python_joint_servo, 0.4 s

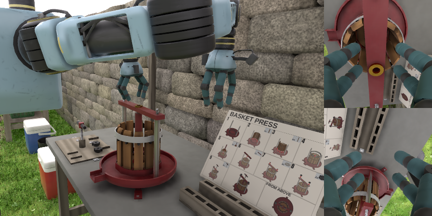R joints 105 66 -92 101 -82 100 15, 464 -327 371, 0 0 -100, -94 -34 0, 44, tips 18 -30 131, 19 30 131, -19 30 131, -19 -29 131. L joints 85 34 -77 113 -95 99 77, 425 77 323, 9 -1 -100, 100 -1 9, 47, tips 19 32 131, 19 -32 131, -19 -32 131, -19 32 131. Torso joints 732. Base. Camera -33 -768 493, 56 80 -22, 82 -57 3
right.servo_j([1.825, 1.160, -1.599, 1.766, -1.433, 1.750, 0.270])
right.gripper.move(0.044)
right.move_thumb(0.018, -0.030, 0.131)
right.move_index(0.019, 0.030, 0.131)
right.move_middle(-0.019, 0.030, 0.131)
right.move_ring(-0.019, -0.029, 0.131)
left.servo_j([1.484, 0.595, -1.345, 1.964, -1.660, 1.731, 1.337])
left.gripper.move(0.047)
left.move_thumb(0.019, 0.032, 0.131)
left.move_index(0.019, -0.032, 0.131)
left.move_middle(-0.019, -0.032, 0.131)
left.move_ring(-0.019, 0.032, 0.131)
torso.move(0.732)
base.move(0.000, 0.000, 0.000)

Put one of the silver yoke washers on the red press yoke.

left.servo_j([1.485, 0.594, -1.344, 1.962, -1.657, 1.734, 1.337])
left.gripper.move(0.072)
left.move_thumb(0.019, 0.048, 0.133)
left.move_index(0.019, -0.048, 0.134)
left.move_middle(-0.019, -0.048, 0.134)
left.move_ring(-0.019, 0.048, 0.134)
